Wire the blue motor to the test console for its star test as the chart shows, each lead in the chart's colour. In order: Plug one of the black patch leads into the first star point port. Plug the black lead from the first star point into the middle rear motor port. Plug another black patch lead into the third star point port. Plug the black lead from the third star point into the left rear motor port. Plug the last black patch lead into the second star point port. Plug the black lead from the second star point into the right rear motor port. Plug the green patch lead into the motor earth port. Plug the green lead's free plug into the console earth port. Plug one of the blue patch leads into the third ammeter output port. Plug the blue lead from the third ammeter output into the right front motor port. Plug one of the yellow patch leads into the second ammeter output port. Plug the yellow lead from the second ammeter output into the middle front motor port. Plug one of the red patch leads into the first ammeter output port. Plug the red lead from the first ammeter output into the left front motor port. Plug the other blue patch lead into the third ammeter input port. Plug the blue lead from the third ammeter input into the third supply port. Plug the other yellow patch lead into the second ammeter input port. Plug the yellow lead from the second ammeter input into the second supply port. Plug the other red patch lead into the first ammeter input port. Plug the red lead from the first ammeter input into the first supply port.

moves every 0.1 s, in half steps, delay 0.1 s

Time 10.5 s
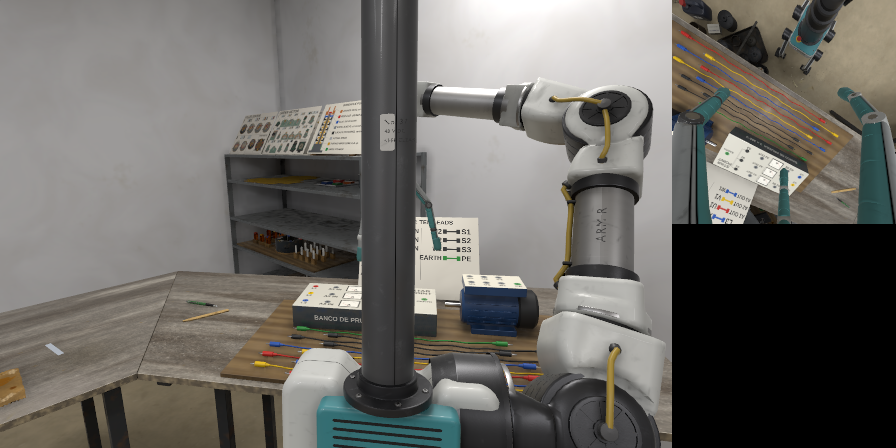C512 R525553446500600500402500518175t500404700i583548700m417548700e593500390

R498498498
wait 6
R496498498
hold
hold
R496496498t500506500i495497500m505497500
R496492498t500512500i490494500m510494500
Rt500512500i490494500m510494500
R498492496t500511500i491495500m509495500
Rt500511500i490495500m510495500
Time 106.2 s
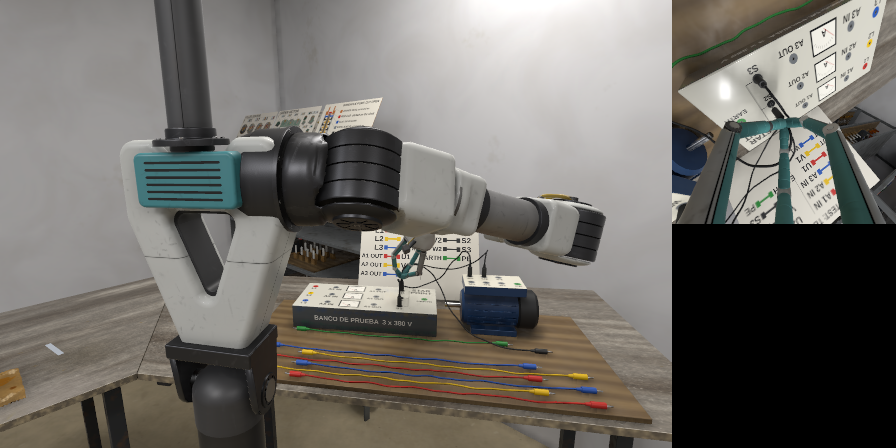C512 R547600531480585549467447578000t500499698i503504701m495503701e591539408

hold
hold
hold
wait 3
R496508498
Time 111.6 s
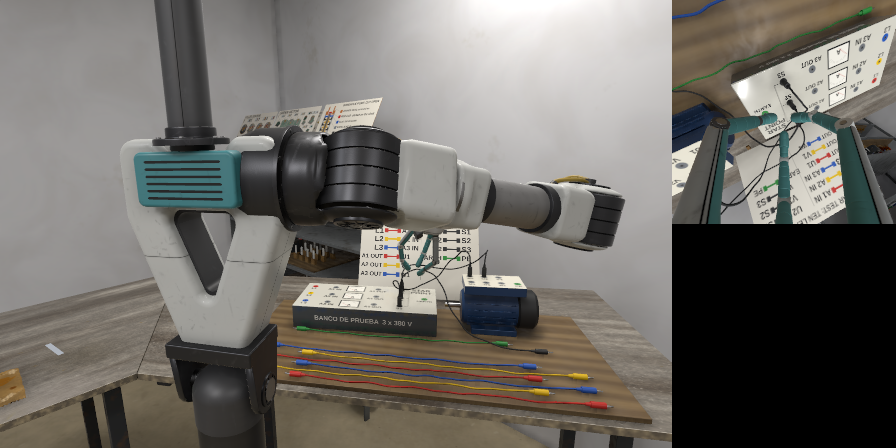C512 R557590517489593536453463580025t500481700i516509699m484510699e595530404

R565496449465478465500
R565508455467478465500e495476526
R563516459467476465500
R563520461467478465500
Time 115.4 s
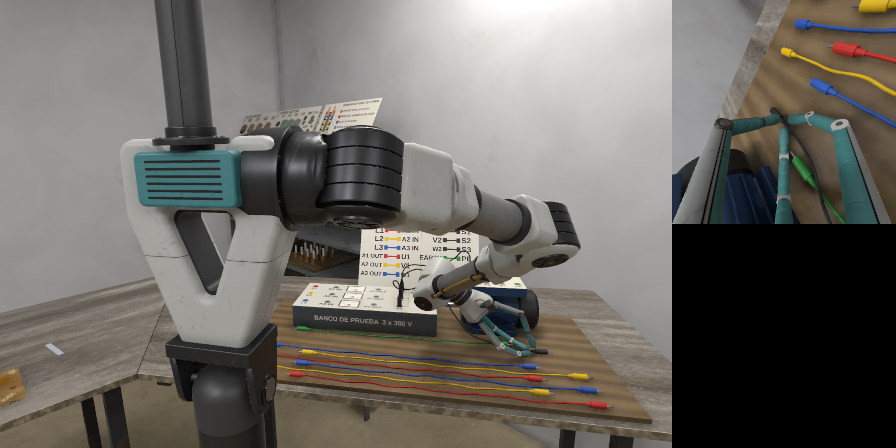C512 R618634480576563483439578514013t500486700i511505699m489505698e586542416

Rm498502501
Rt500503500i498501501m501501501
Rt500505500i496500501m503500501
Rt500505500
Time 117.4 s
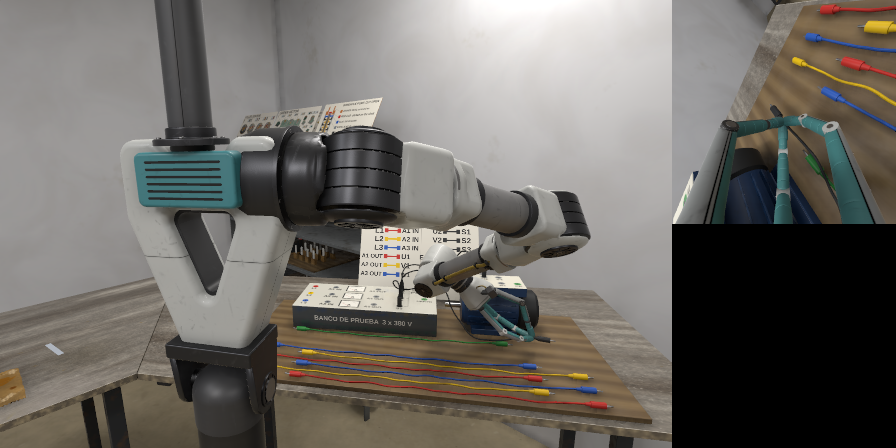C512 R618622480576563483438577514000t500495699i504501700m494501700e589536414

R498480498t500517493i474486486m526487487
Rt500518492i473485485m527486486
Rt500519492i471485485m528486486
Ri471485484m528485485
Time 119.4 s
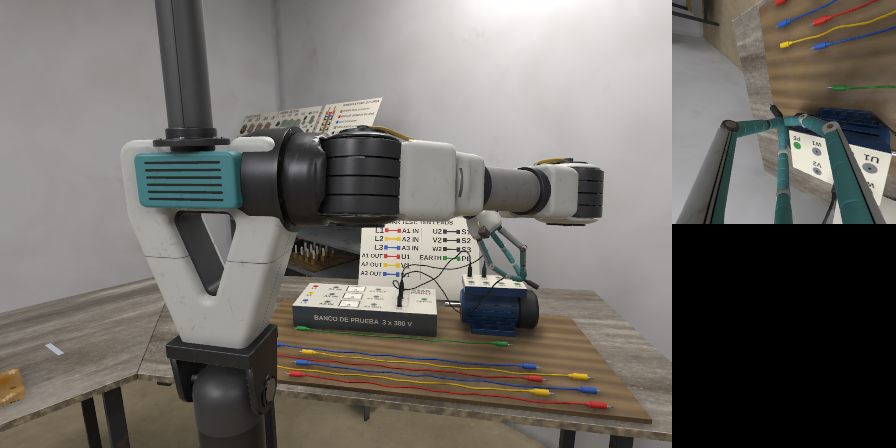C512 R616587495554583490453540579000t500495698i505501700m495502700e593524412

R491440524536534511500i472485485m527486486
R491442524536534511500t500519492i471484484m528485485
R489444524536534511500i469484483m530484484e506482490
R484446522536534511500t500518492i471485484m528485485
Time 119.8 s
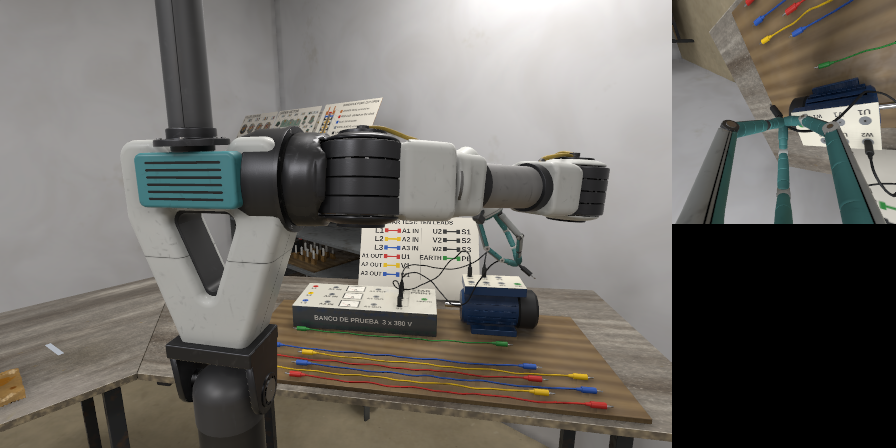C512 R615578500548588497468520592000t500495698i504501700m495502700e593521411

R482448522536534511500t500513495i478488489m521489490
R480452520536534511500t500507498i485492493m514493494
R480454520536534511500t500506498i487493494m512494495
R480458518536534511500t500507498i485493494m514493494
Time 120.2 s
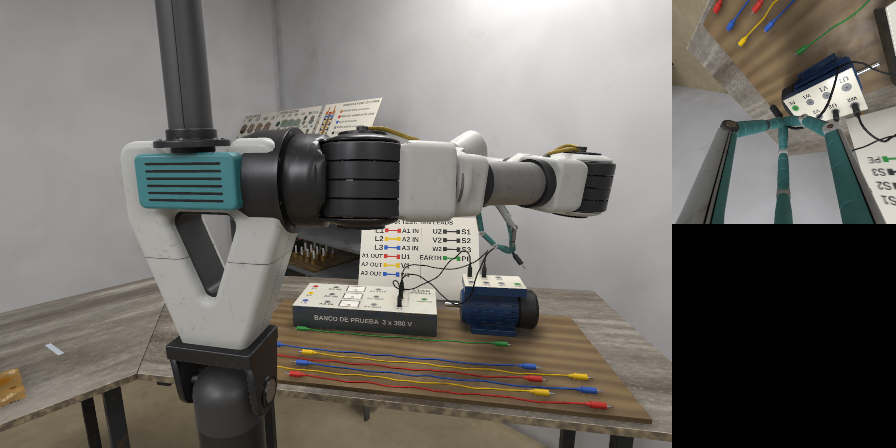C512 R612572503543590505483502598000t500495698i505501701m495502700e594519409

R478462518536534511500t500509497i483492492m515492493
R476466519536534511500i482491492m517492493
R474470521536534511500t500511496i481490491m518491492
R476474523536532511500t500512495i479489490m520490491
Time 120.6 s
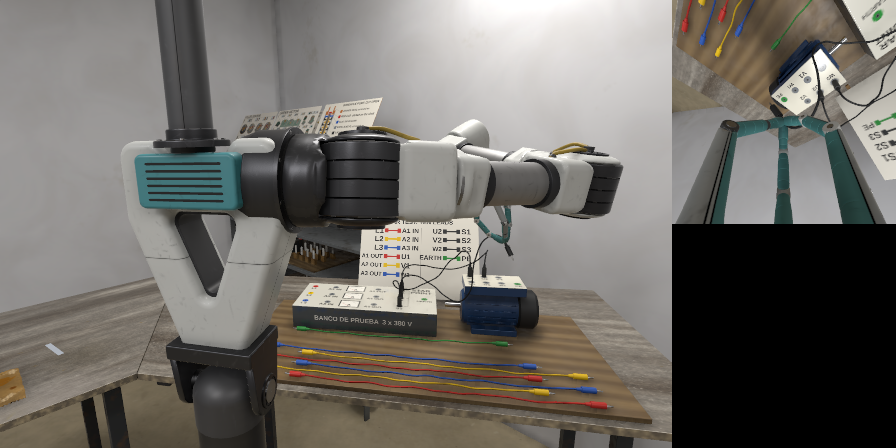C512 R609567507540590515502483598000t500495698i505501701m495502700e595519407

R479480524536532511500t500513495i478489489m521489490
R483486526536534511500t500514494i477488488m522488489
R489496528536534511500t500515494i475487487m523488488
R497506530536534511500i476487488m523488489
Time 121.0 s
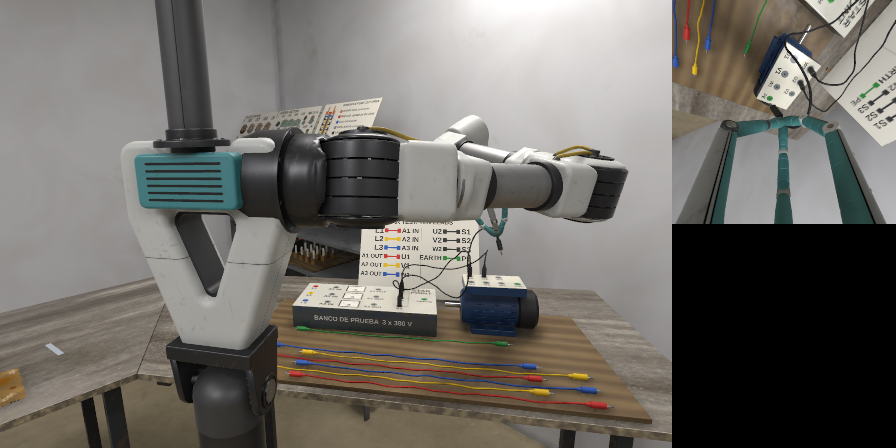C512 R606565512538589526521465591000t500495698i505501700m495502700e595521406

R507516528538534511500t500515494i474486487m524487488
R515524526538534511500i475487487
R520534520538534511500
R524542517536532511500t500513495i478488489m521489490e507522466
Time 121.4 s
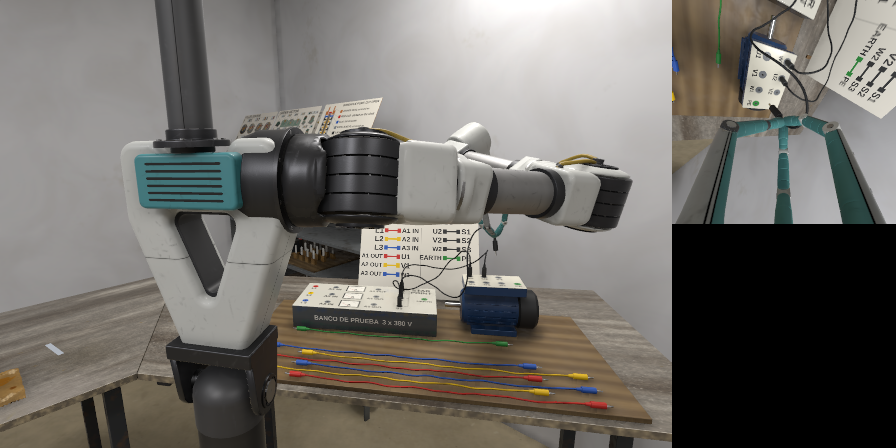C512 R609569518539584537541448575000t500495698i505501700m495502700e596525403

R524550515532528509500t500511496i480490491m518491492
R524556513528524507500
R520560514518516506500i479489490m520490491
R516556514t500513495i478488489m521489490
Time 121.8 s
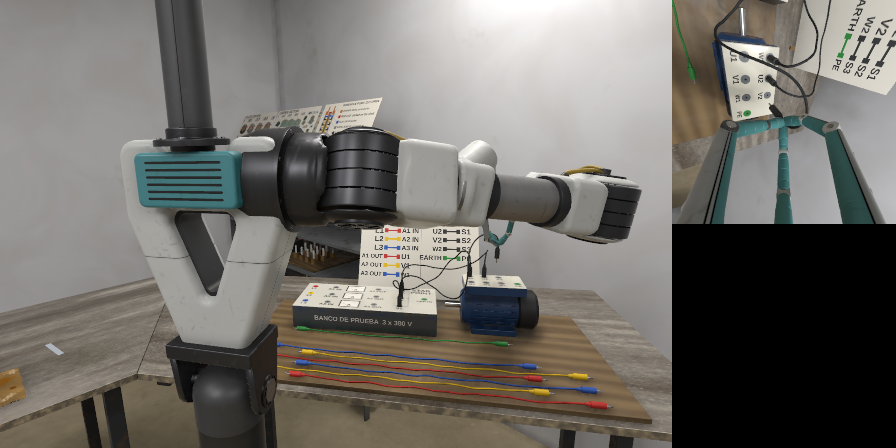C512 R613577521540580544552441562000t500495698i505501700m495502700e597529399

R510538510i476488488m522488489
Rt500515494i475487487m524488488
R498506500t500516494i474486487m525487488
Rt500517493i473485486m526486487
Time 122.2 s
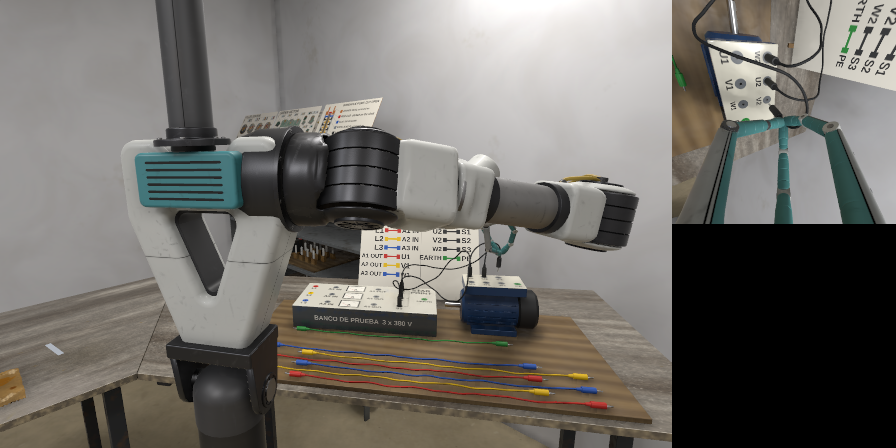C512 R615582522540580544553440560000t500495698i505501700m495502700e596531399

Rt500515494i474486487m524487488
Rt500510496i481490491m518491492
Rt500505499i488494495m511495496
Ri487494494m512494495
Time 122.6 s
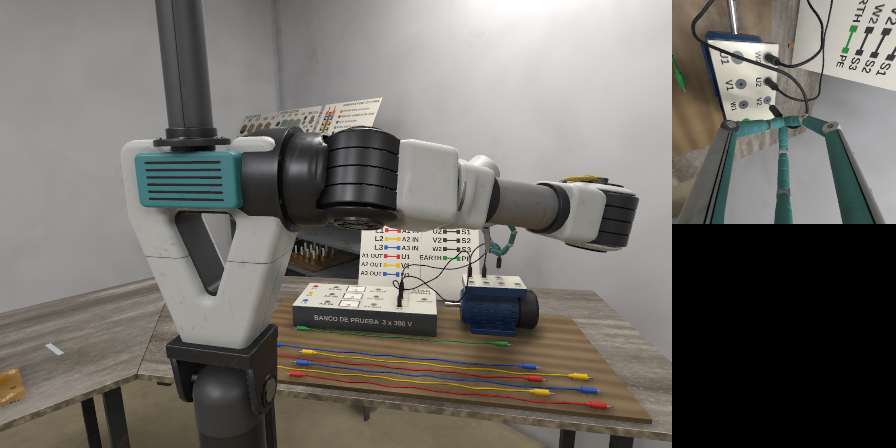C512 R615582522540580544553440560000t500495698i505502701m495502700e596531399

Rt500507498i485493494m514493494
Rt500509497i484492493m515492494
Ri482491492m517492493
Rt500511496i481490491m518491492
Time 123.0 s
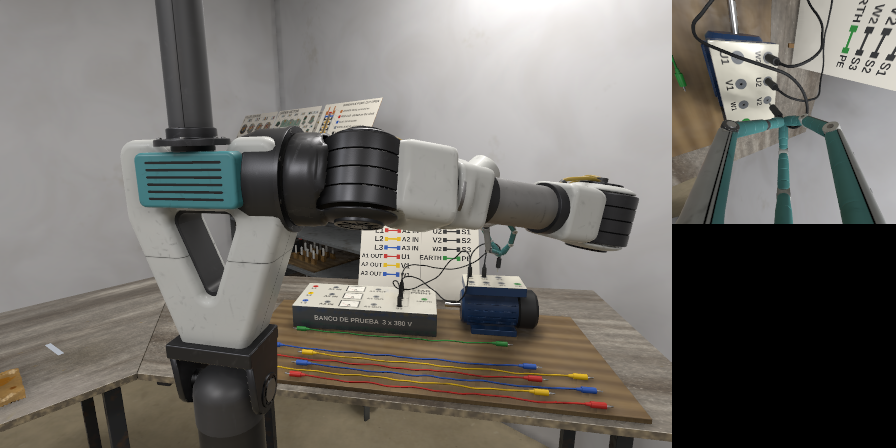C512 R615582522540580544553440560000t500495699i505502701m495502700e596531399

R496498498t500512495i479489490m519490491
R496506500t500513495i478489489m520489490
R494516502t500514494i477488488m522489489
R498520502t500515494i475487488m523488489
R502518504i474486487m524487488
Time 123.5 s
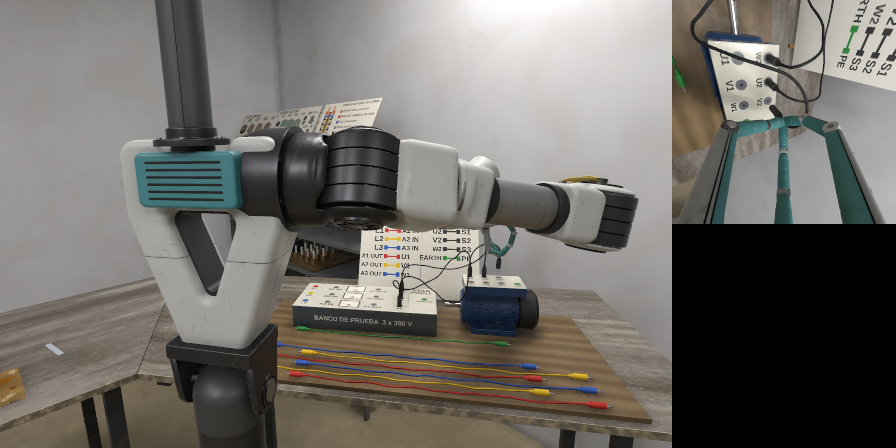C512 R615584522540580544553440560000t500495698i505502701m495502700e596532400

R506514504t500516493i473486486m526486487
R506512502t500517493i472485485m527485486
R500512502t500513495i477488489m521489490
R492512500t500507498i484492493m514493494
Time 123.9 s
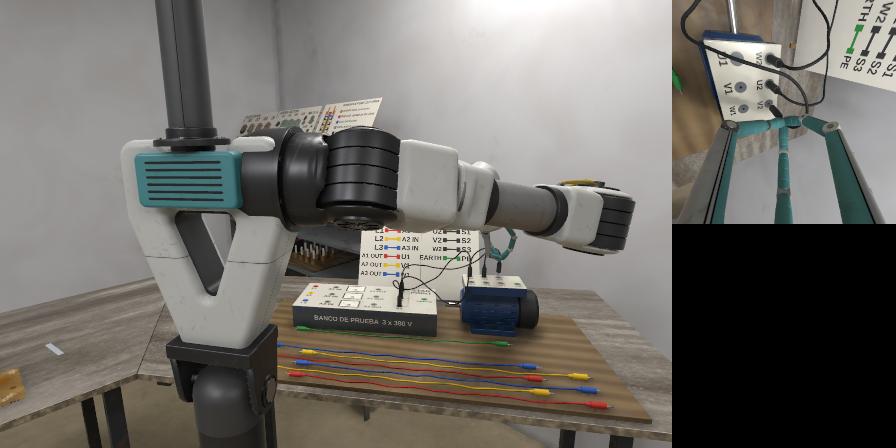C512 R616586523540580544553440560000t500496698i505502701m495502700e596533400

Rt500505499i487494495m511494496
R490506498t500506498i486493494m513493494
Rt500507498i484492493m514492494
Rt500508497i483491492m516491493
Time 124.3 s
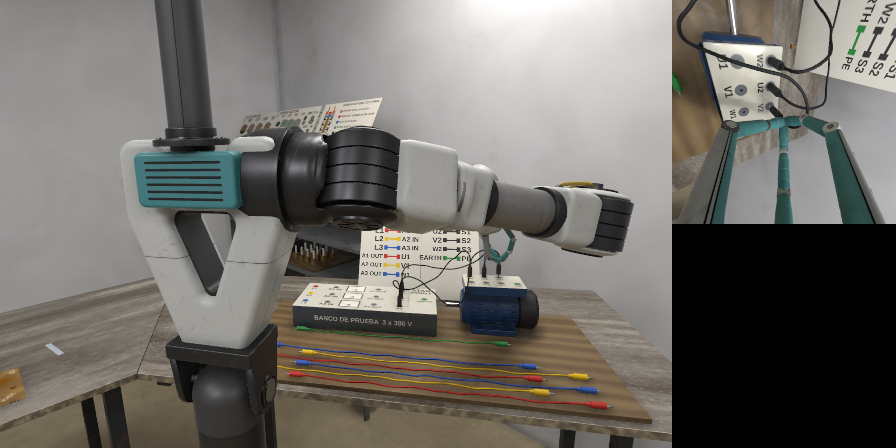C512 R615588523540580544553440560000t500495698i505502701m495503700e595533400

R498502498t500509496i481490491m517490492
Rt500510496i480489490m518490491
Rt500511496i479488490m520489491
Rt500512495i478487489m521488490
Rt500513495i476487488m522487489
Rt500514494i475486487m524487488
Rt500515494i474485486m525486487
R498510496t500516493i472485485m526485486
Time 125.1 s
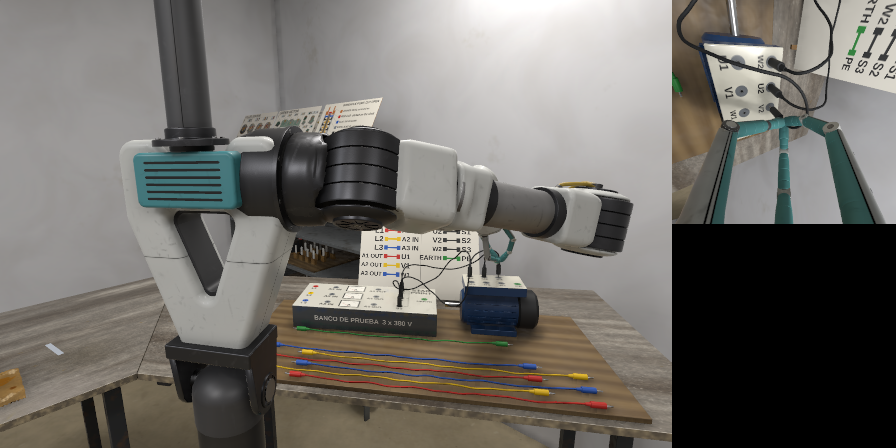C512 R615588523540580545553440560000t500496698i505502701m495503700e595533400

R498520492t500517493i471484485m527484486
R498530492t500518492i470483483m529484484
R498536492t500518492i469482482m530483483
R496534494t500519492i468481482m531482483
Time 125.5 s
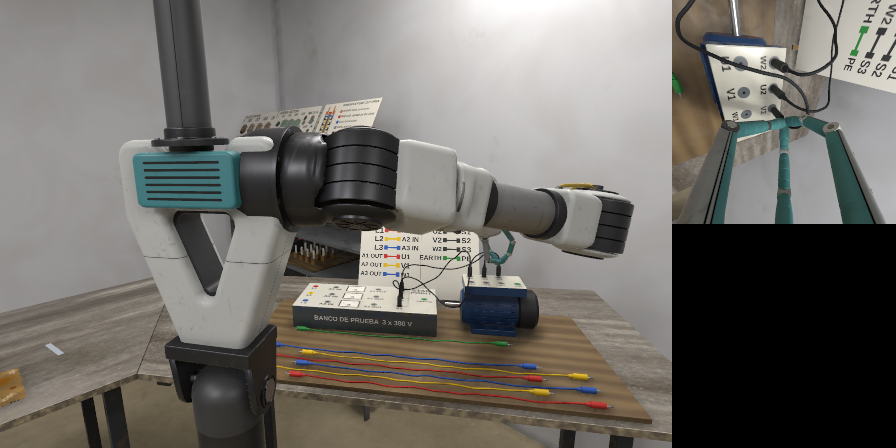C512 R615590523541579545553439559000t500498697i504503700m495504700e595534399

R496536494t500519492i466480481m532480482
Rt500515494i471482484m527482485
R500530496t500508497i478484489m521486490
Rt500504499i484487492m516489493
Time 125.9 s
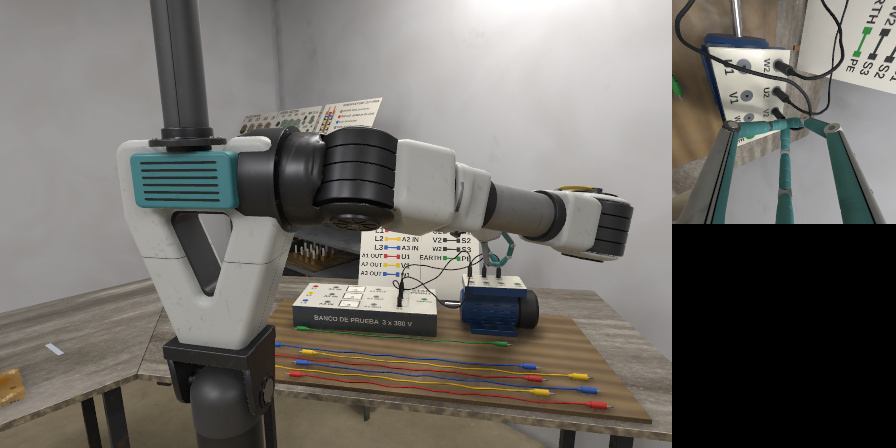C512 R614591523541579546552439559000t500500696i503506700m495505700e595535399

Rt500501500i489490495m511491495
Rt500501500
hold
hold
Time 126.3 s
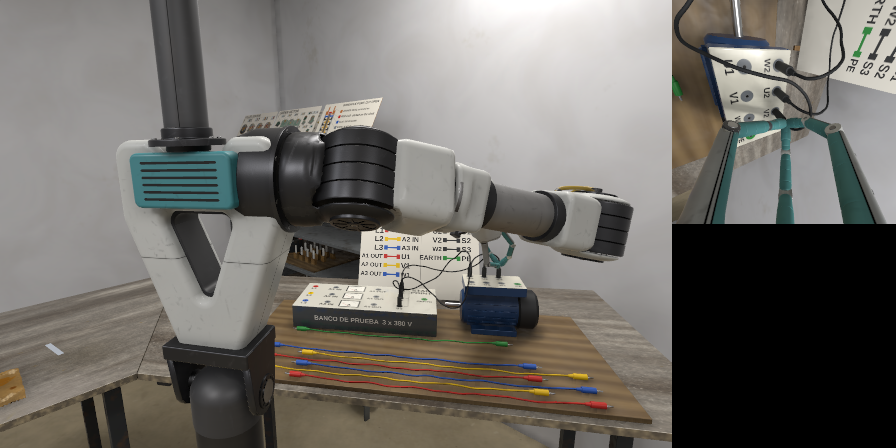C512 R614592523541579546552439559000t500498697i504506700m495506700e595535399

hold
hold
hold
hold
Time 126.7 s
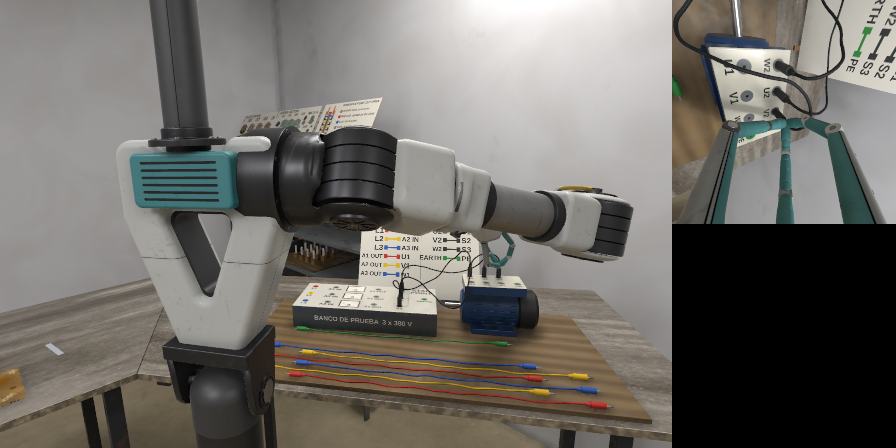C512 R614592523541579546552439559000t500498697i504507700m495506700e595535399

R502510498
R502500500
R504492502
R504490502
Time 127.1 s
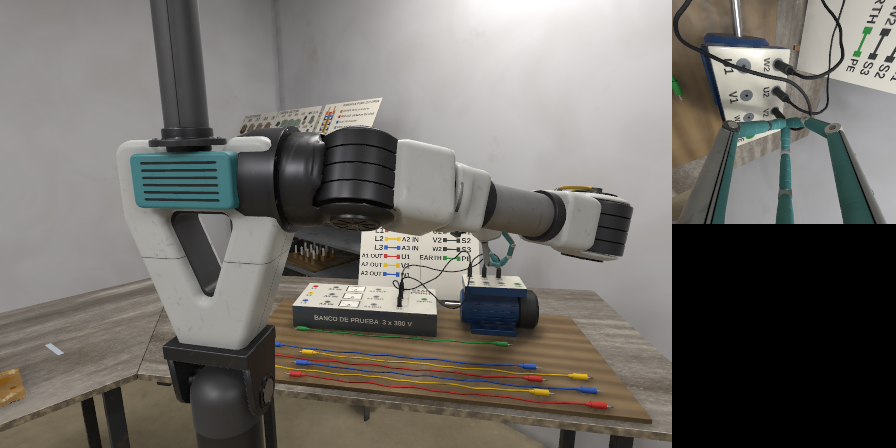C512 R615591523541580545553439560000t500497698i504505700m495505700e595535399

Rt500499500i493494497m506495497
R500498498t500494501i502500499m498500499
Rt500491501i507504499m493504499
R498498496t500497501i503502499m497502500
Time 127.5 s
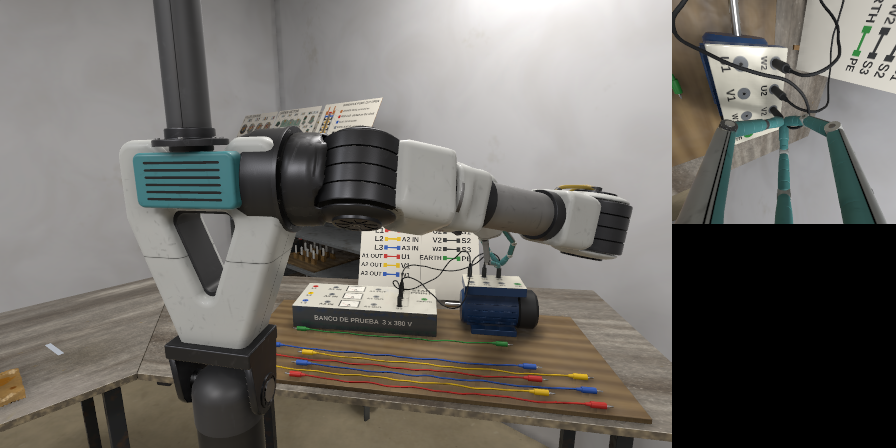C512 R615591523540580544553440560004t500490699i507503699m495504698e595535400

R492482488t500495500i507505500m491504501
R484464480t500494500i510506500m486506502
R471442467498498498500i510506500m487507501e512474480
R459428459494494498500i507505500m496502500e513466476
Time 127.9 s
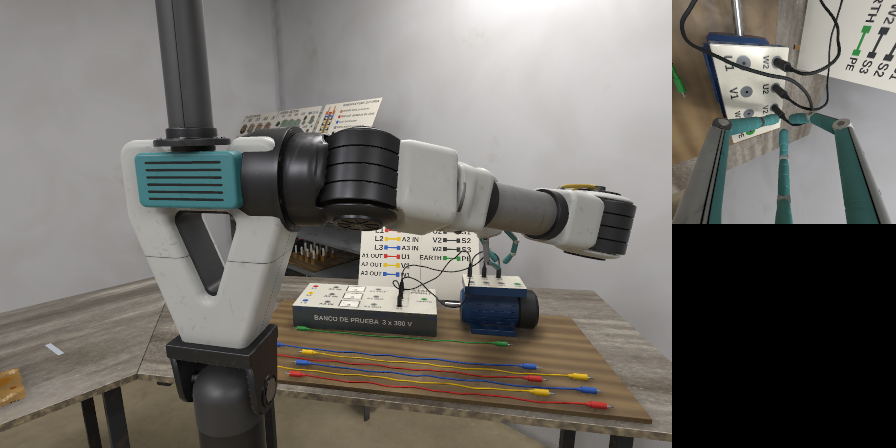C512 R614587521540580544553440560026t500483699i517510699m482510700e596533398

R459430459486486494500t500499500i501501501m501500500
R463438463476478493500i499500501m503499500
R467454467468470489500i498498500m502499500
R471466469464468489500i498498500
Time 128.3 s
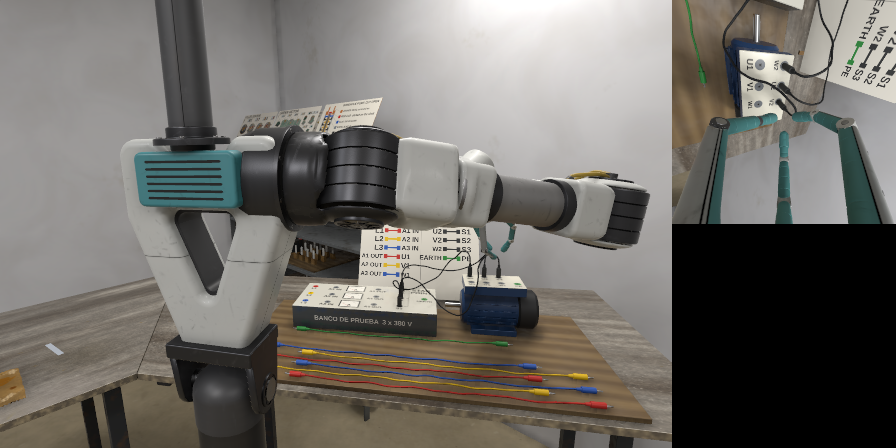C512 R608578515539583540544445571026t500482699i517510700m484510700e597528397

R471482469464466489500
R473494469464466489500i499500500
R475508471464466489500
R477518474464466487500
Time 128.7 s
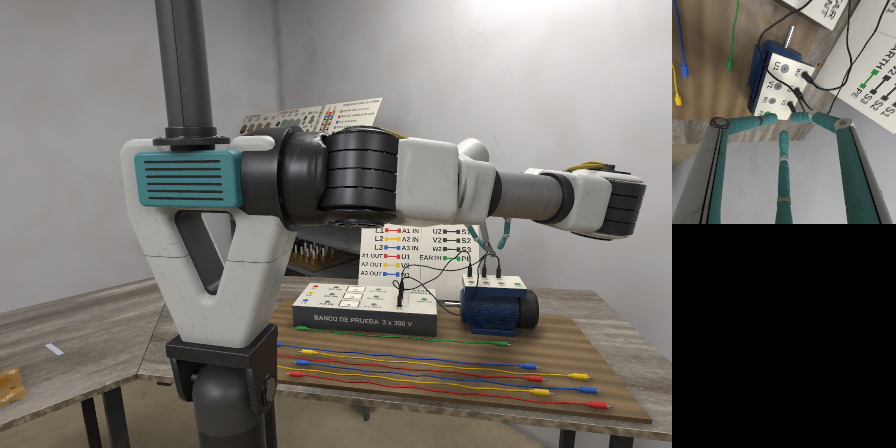C512 R604577509538588529524460588024t500482699i516509700m484509699e597526399

R482526478464466487500
R484530480464466487500
R486530482464466489500
R486532484464466489500
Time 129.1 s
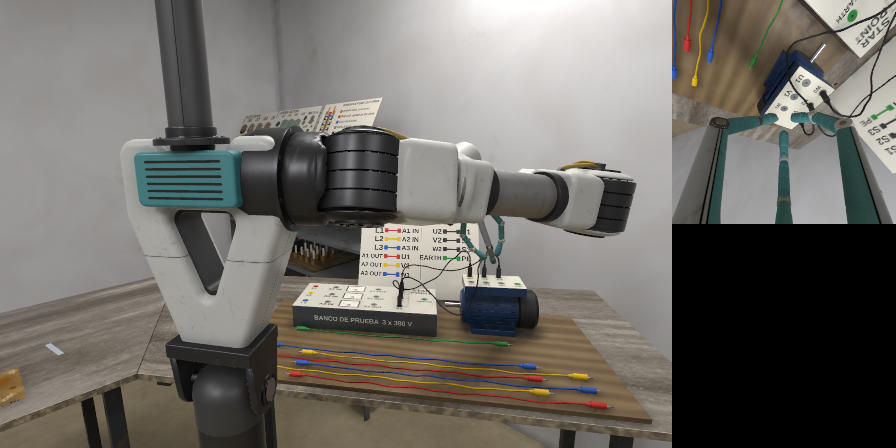C512 R602582506539590520507475597024t500482699i516509700m484509699e596526403

R486530486464466489500
R484532486464466487500
R484532486464466487500e489500530
R486532486464466487500
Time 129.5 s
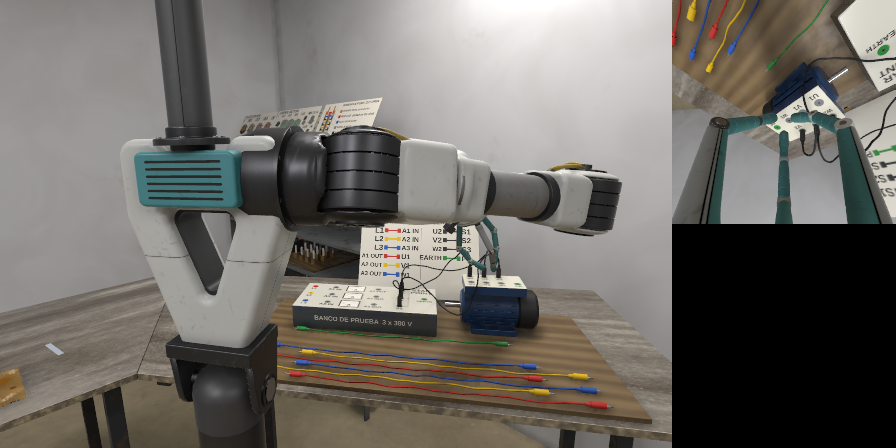C512 R600587503542590510488495599024t500482699i516509700m484509699e594526407

R484532486466466489500
R486530486466468489500
R484532486466466489500
R482532486464466487500
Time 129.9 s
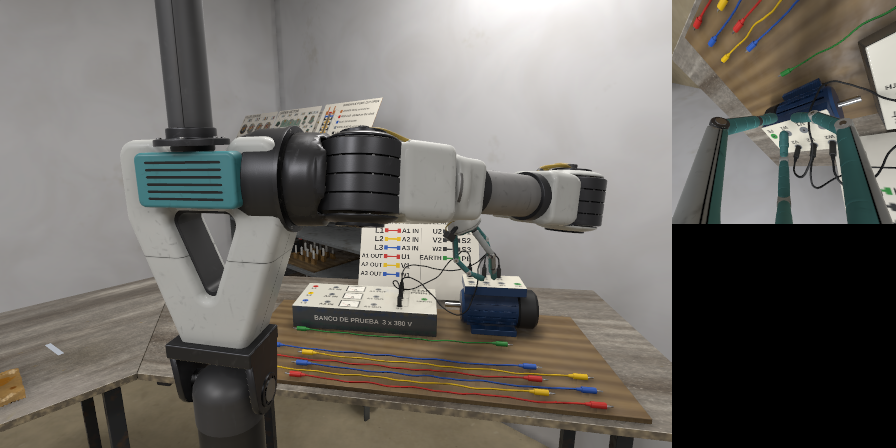C512 R599592501547588501470514594024t500482699i516509700m484509699e592527412

R480532486464466487500
R480532486464466487500
R480532486464466487500
R480532484464466489500
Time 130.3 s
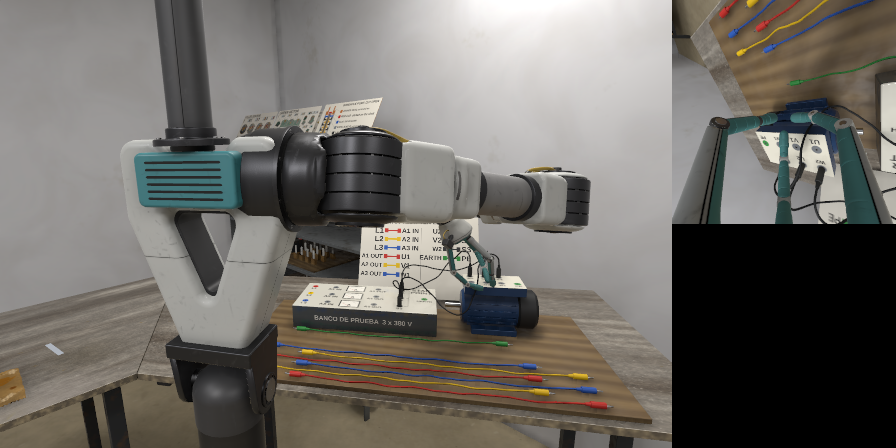C512 R597598498553584494455535582024t500482699i516509700m484509699e589529417

R480532484464466489500
R480534484464466489500
R480536484464466487500
R482538486466466487500
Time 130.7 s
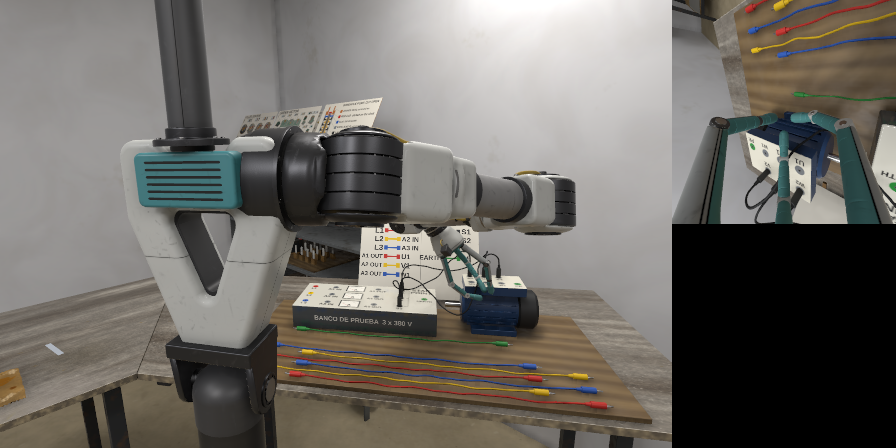C512 R594603496560579488444552564024t500482699i516509700m484509699e587531421

R484538486466466487500
R484540486466466489500e481512526
R486544488464466489500e481510524
R488546488464466489500
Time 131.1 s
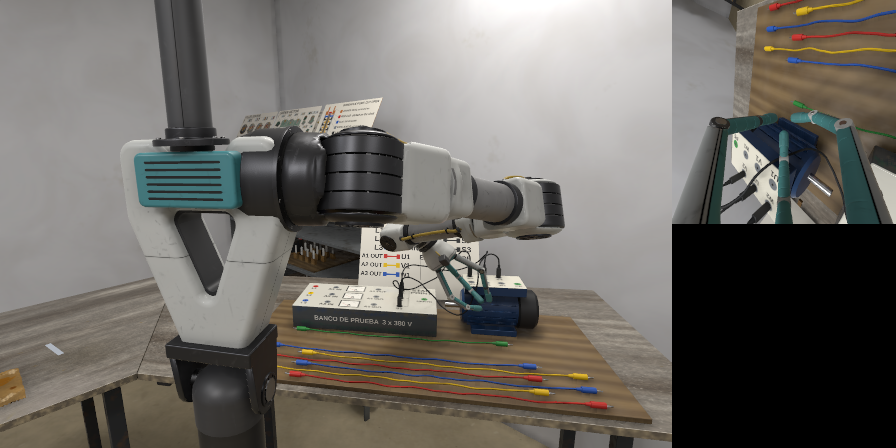C512 R593609494568572486438567542024t500482699i516509700m484509699e584533425

R490548490464466487500
R494552490466468487500
R496558492474474491500
R500564492482482494500
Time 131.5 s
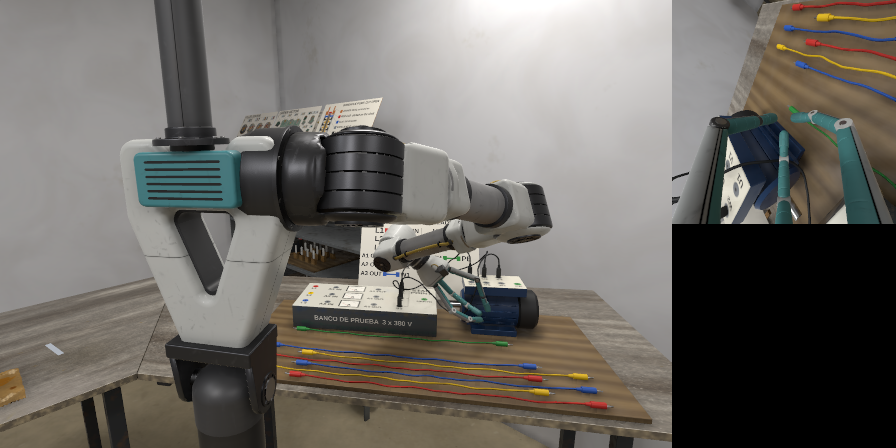C512 R592617492575565485438576517024t500482699i516509700m484509699e580536429

R504562492
R504552494
R502534496
hold
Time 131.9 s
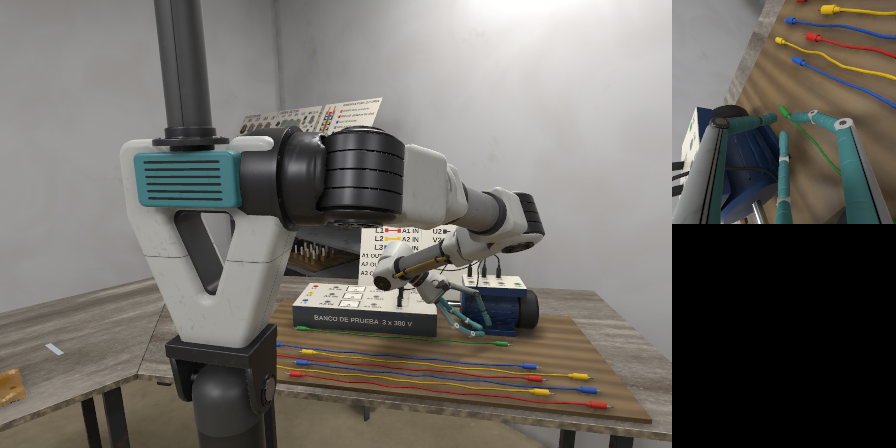C512 R593626492576563485438578511024t500482699i516509700m484509699e578540430

hold
hold
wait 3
R510504496500502500500
R520512496500504500500t500505499i493496498m507496498
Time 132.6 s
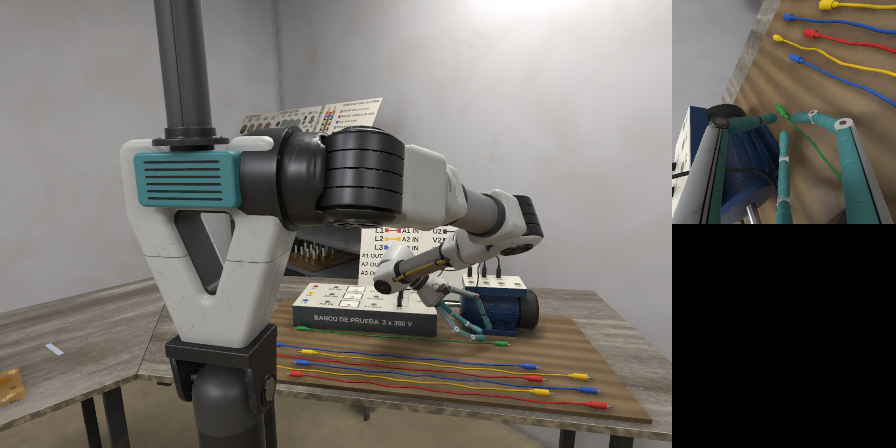C512 R594627491576563485438577512024t500482699i516509699m484509699e578541430

R524520495t500502500i498499500m502499500
R520524496500504498500t500503499i496498499m504498499
R510524498t500510497i488493496m512493496
R504524498t500501500i499499500m501499500
